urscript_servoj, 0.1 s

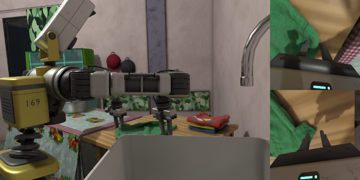R joints 86 45 -98 96 -100 76 57, 490 -208 64, 12 -1 -99, -7 -100 1, 34. L joints 70 33 -82 88 69 -83 51, 499 145 25, 10 0 -100, 7 100 0, 40. Torso joints 307. Base. Camera -337 -827 400, 71 70 -12, 70 -71 -5
servoj([1.5057, 0.7778, -1.7103, 1.6810, -1.7477, 1.3289, 1.0015]) # right
rq_move(176) # right
servoj([1.2219, 0.5775, -1.4230, 1.5377, 1.2067, -1.4559, 0.8845]) # left
rq_move(162) # left
set_torso([0.307])
set_base([0.000, 0.000, 0.0000])

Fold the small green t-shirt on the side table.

servoj([1.4806, 0.7534, -1.7170, 1.6650, -1.7600, 1.3116, 1.0147]) # right
set_base([0.000, 0.000, 0.0003])
